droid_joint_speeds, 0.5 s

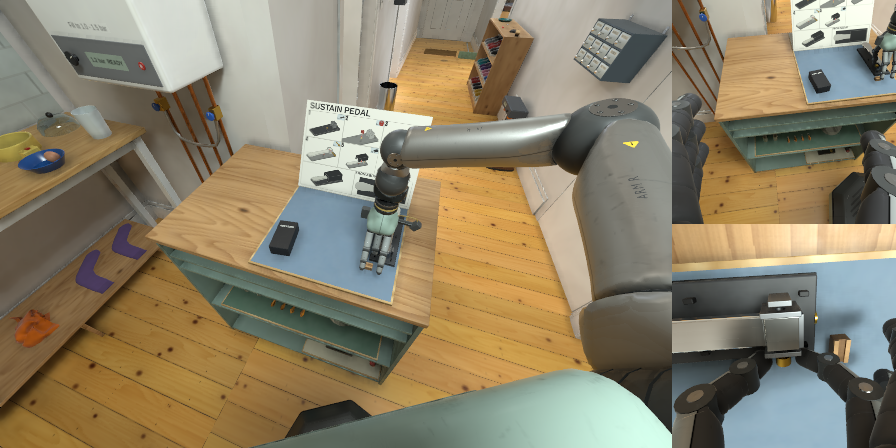R joints 100 38 -116 96 -68 9 -4, 535 -215 48, -4 5 -100, -88 47 6, 19, tips 0 -19 145, 23 84 142, 0 17 147, -23 85 142. L joints 113 124 -68 130 -68 40 167, 356 429 396, 70 -51 -50, -62 -78 -9, 126, tips 0 76 145, 23 -74 147, 0 -74 147, -23 -74 147. Torso joints 788. Head -11 48. Camera 130 -14 628, 65 -13 -75, -20 -98 0

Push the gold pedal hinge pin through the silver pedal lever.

[-0.02, -0.08, 0.00, -0.17, 0.00, 0.05, -0.08, 0.84, 0.000, 0.000, 0.000, 0.000, 0.019, -0.012, 0.000, 0.002, 0.000, 0.000, 0.018, -0.014, 0.00, 0.00, 0.00, 0.00, 0.00, 0.00, 0.00, 0.00, 0.000, 0.000, 0.000, 0.000, 0.000, 0.000, 0.000, 0.000, 0.000, 0.000, 0.000, 0.000, 0.000, 0.00, 0.00]
